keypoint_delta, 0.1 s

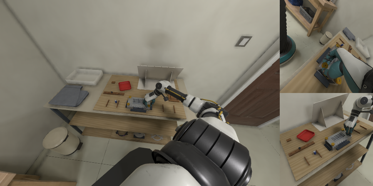R 78 638 474, 0 100 0, -99 0 -13, 15, tips 15 33 123, 24 63 125, 6 62 125, -10 43 56, -22 41 51. Base. Head -39 45. Camera 719, 0 72 70, 100 0 0

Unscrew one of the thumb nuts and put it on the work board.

R500500500482500506517500493t502524491i497487496m500488495r500500500l500500500 B500500500
